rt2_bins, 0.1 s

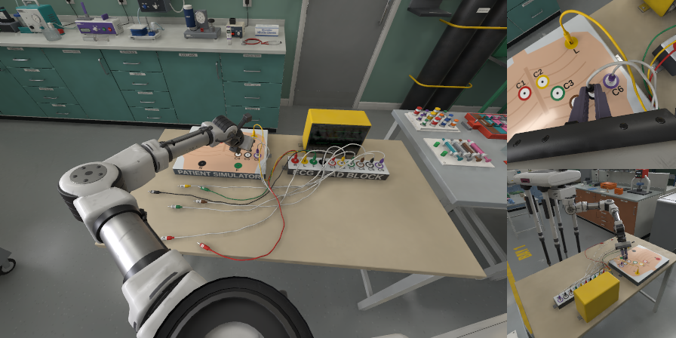R 875 -129 909, 45 -38 -81, -63 -78 2, 11. Base. Camera 247 -18 1473, 66 -15 -74, -22 -98 0

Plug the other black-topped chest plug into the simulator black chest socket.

0 128 129 124 128 128 128 255 128 128 128
